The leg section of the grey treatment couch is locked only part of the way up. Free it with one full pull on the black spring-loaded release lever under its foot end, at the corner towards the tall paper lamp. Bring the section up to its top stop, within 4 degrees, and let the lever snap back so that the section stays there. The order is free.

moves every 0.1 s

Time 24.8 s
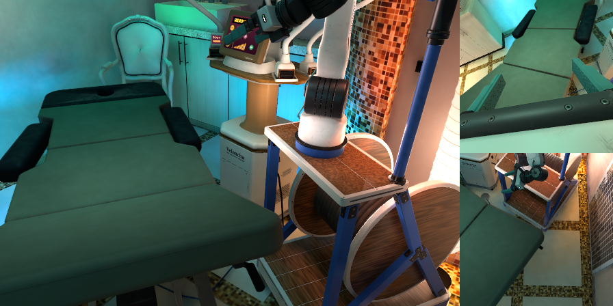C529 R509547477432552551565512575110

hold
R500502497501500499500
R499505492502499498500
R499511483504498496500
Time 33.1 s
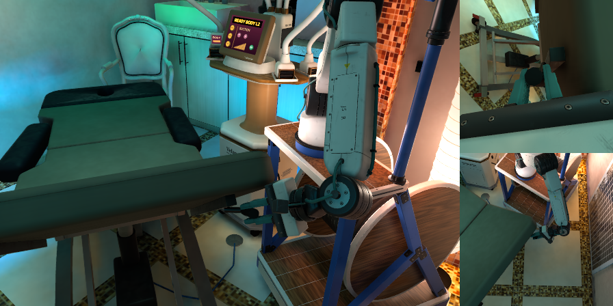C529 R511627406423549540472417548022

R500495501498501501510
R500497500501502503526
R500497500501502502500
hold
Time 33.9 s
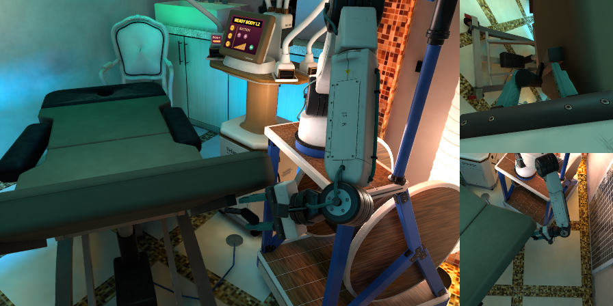C529 R511627406422544545477414545049

R514496489505501504500
R526492482506502504500
R534487477504501503500
R538485476502501502500
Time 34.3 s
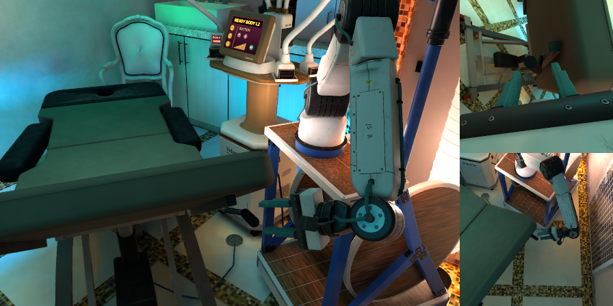C529 R523622398421537548482410539048

R537484477
R533486480
R524489486
R515493491
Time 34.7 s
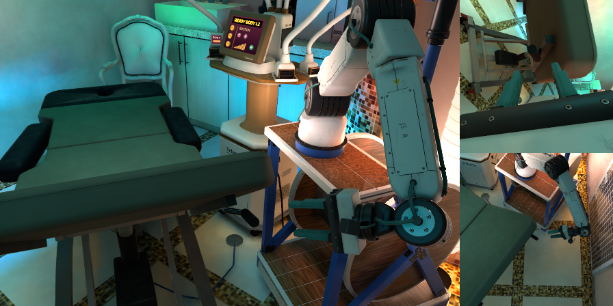C529 R536617390421536549483410539048

R506497496
R501499499
hold
hold
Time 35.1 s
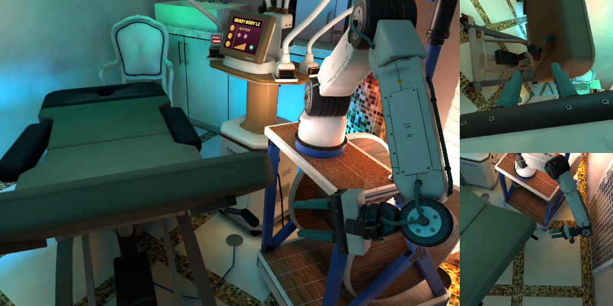C529 R537616390421536549483410539048

hold
hold
hold
hold
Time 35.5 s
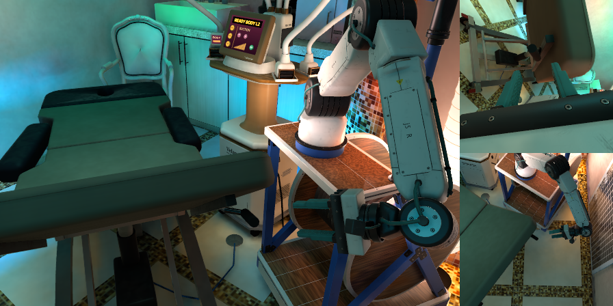C529 R536616390421536549483410539048

hold
hold
hold
hold
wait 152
done
